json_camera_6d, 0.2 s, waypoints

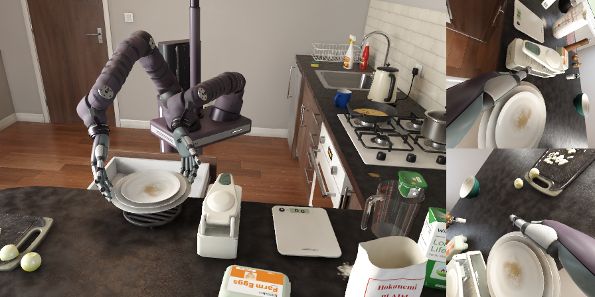R -291 72 1071, 84 53 -11, -54 81 -22, 15, tips 77 100 97, 31 125 135, 5 134 143, -20 125 137, -45 106 117. L -166 49 1115, -45 60 -66, -69 -70 -17, 15, tips 77 -100 97, 31 -125 135, 6 -135 143, -20 -126 137, -45 -106 117. Camera 816, 3 -90 -43
{"right": {"position": [-0.291, 0.072, 1.071], "rotation": [0.029, -0.241, -0.970, -0.544, 0.811, -0.217], "gripper": 0.015, "thumb": [0.077, 0.100, 0.097], "index": [0.031, 0.125, 0.135], "middle": [0.005, 0.134, 0.143], "ring": [-0.020, 0.125, 0.137], "little": [-0.045, 0.106, 0.117]}, "left": {"position": [-0.166, 0.049, 1.115], "rotation": [0.570, -0.378, -0.730, -0.689, -0.704, -0.174], "gripper": 0.015, "thumb": [0.077, -0.100, 0.097], "index": [0.031, -0.125, 0.135], "middle": [0.006, -0.135, 0.143], "ring": [-0.020, -0.126, 0.137], "little": [-0.045, -0.106, 0.117]}}

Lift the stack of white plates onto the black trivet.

{"right": {"position": [-0.278, 0.074, 1.063], "rotation": [0.023, -0.246, -0.969, -0.531, 0.818, -0.220], "gripper": 0.001, "thumb": [0.077, 0.099, 0.097], "index": [0.031, 0.125, 0.135], "middle": [0.007, 0.115, 0.151], "ring": [-0.020, 0.125, 0.137], "little": [-0.045, 0.106, 0.118]}, "left": {"position": [-0.164, 0.051, 1.106], "rotation": [0.568, -0.383, -0.728, -0.682, -0.714, -0.157], "gripper": 0.000, "thumb": [0.077, -0.100, 0.097], "index": [0.031, -0.125, 0.136], "middle": [0.007, -0.119, 0.149], "ring": [-0.020, -0.125, 0.137], "little": [-0.045, -0.106, 0.117]}}
